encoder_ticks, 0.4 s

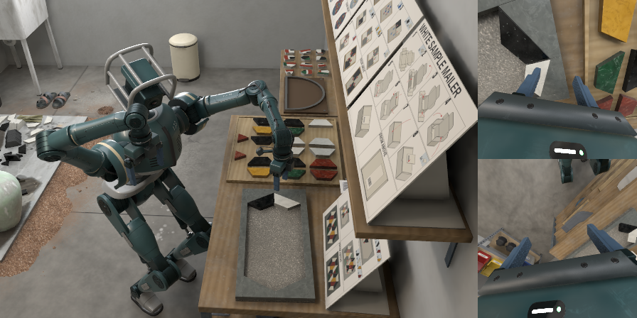R joints -6 137 44 97 -36 107 -142, 320 -266 1160, 0 0 -100, 0 100 0, 110. L joints 114 30 -113 77 113 -85 50, 543 182 912, 0 -1 -100, -14 99 -1, 63. Torso joints 256. Base. Camera 1292 -1025 2130, -49 62 -61, 80 60 -3
1975,3608,2547,3151,1636,3268,431,110,3351,2391,758,2926,3334,1085,2614,63,256,0,0,2048

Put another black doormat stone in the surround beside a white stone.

1976,3607,2547,3152,1636,3268,431,110,3449,2627,712,3193,3299,1072,2736,63,256,0,0,2048
